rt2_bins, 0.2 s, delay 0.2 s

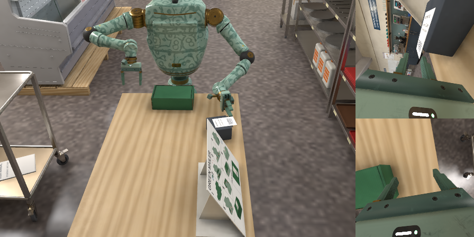R 414 -236 146, 34 0 -94, 0 -100 0, 91. L 610 341 92, 95 28 -9, -9 -3 -100, 32. Base. Camera 2187 266 1176, -81 -11 -58, -10 99 -4

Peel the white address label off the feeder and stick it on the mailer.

0 128 128 128 128 128 128 44 135 131 127 127 128 128 180 128 128 128
